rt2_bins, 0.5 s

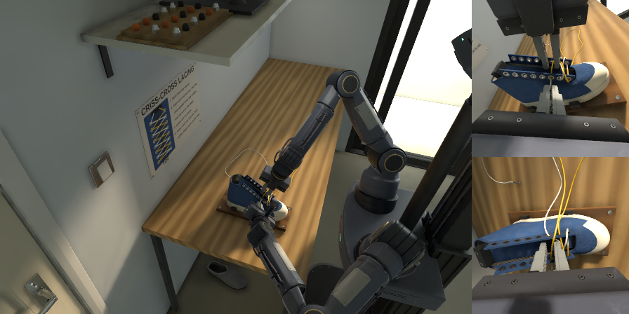R 487 -39 127, 36 -3 -93, -93 7 -36, 13. L 496 31 118, 21 -88 -42, -83 7 -56, 2. Base. Camera 363 818 1047, 21 -73 -65, -96 -28 0

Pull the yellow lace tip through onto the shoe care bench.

0 127 124 129 128 128 128 226 123 192 172 175 145 144 248 128 128 128
